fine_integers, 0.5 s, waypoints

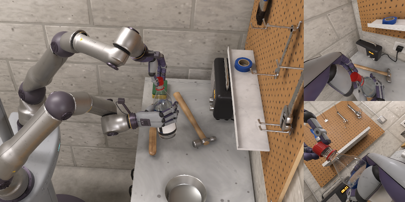R 624 113 164, 66 75 -3, 72 -63 29, 33, tips 14 17 135, 24 71 137, 6 63 137, -14 72 133. L 571 112 287, 20 -22 -96, -33 -93 14, 25, tips 17 -33 136, 25 -75 138, 5 -75 137, -14 -71 134. Camera 643 -985 1313, -6 69 -72, 100 9 0
62422,11292,16357,-16962,-10852,-18880,3321,1438,1723,13527,2420,7059,13731,550,6329,13709,-1366,7175,13268,57075,11242,28728,29000,-4763,3503,2498,1718,-3343,13575,2457,-7455,13763,550,-7528,13710,-1357,-7114,13409

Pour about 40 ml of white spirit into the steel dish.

62414,11285,16402,-17012,-10900,-18832,1849,1820,4022,13318,2325,5528,13291,550,5850,13527,-1374,7159,13266,57241,11053,27977,28757,-4794,3351,951,2206,-6796,12060,2255,-5040,12863,550,-6156,13132,-1384,-7106,13412
